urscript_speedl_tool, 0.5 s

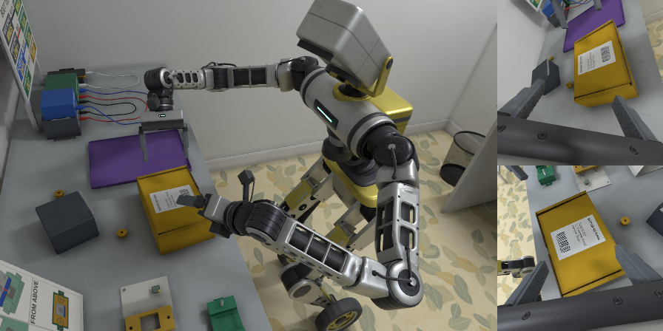R -183 656 777, 15 75 -65, -97 -1 -23, 99. L -68 635 567, -65 51 57, 69 71 15, 100. Base. Camera 817, 4 66 75, 100 -7 0

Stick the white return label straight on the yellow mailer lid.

speedl(in_tool([-0.031, 0.023, -0.060, -0.08, 0.02, 0.10]), a=5) # right
rq_move(24) # right
speedl(in_tool([0.000, 0.000, 0.000, 0.00, 0.00, 0.00]), a=5) # left
rq_move(24) # left
set_base([0.000, 0.000, 0.000])
